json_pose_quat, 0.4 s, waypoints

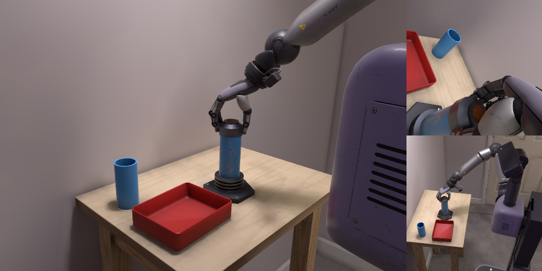R 484 -139 160, 0 0 -100, 84 55 0, 45, tips 13 11 105, 17 68 105, 3 69 105, -11 65 102. Base. Camera -56 356 380, 75 -58 -31, -61 -79 1
{"arm": {"position": [0.484, -0.139, 0.160], "rotation": [0.001, -0.476, -0.879, 0.001], "gripper": 0.045, "thumb": [0.013, 0.011, 0.105], "index": [0.017, 0.068, 0.105], "middle": [0.003, 0.069, 0.105], "ring": [-0.011, 0.065, 0.102]}, "base": [0.000, 0.000, 0.000]}

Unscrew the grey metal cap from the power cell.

{"arm": {"position": [0.482, -0.142, 0.160], "rotation": [0.000, -0.065, -0.998, 0.003], "gripper": 0.030, "thumb": [0.015, 0.039, 0.098], "index": [0.017, 0.050, 0.102], "middle": [0.003, 0.058, 0.103], "ring": [-0.010, 0.061, 0.101]}}
